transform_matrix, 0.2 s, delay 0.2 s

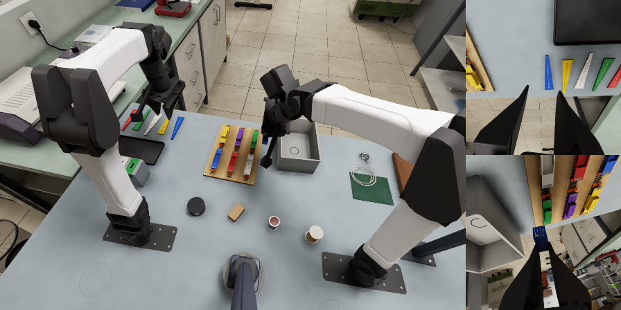R 379 -18 125, 57 20 -80, -8 98 18, 14. L 390 314 147, 22 1 -98, 27 96 7, 40. Camera -87 12 636, 59 10 -80, 16 -99 0
right matrix: -0.820 -0.083 0.567 0.379 0.038 0.979 0.198 -0.018 -0.571 0.184 -0.800 0.125; gripper: 0.014
left matrix: -0.937 0.269 0.222 0.390 0.277 0.961 0.006 0.314 -0.211 0.067 -0.975 0.147; gripper: 0.040

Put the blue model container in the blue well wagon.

right matrix: -0.835 -0.028 0.550 0.360 0.087 0.980 0.181 0.080 -0.544 0.199 -0.815 0.114; gripper: 0.010
left matrix: -0.937 0.271 0.222 0.390 0.279 0.960 0.006 0.314 -0.211 0.067 -0.975 0.147
